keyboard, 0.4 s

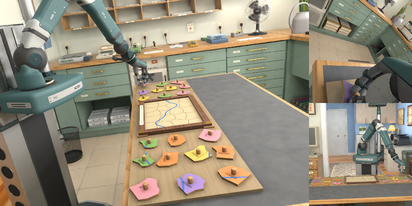R -110 329 1297, 0 100 0, 71 0 71, 5, tips 15 37 124, 24 56 125, 6 57 125. Camera 377, -4 34 94, 99 12 0

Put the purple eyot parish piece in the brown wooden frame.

> d30 r12 s79 e9 x5
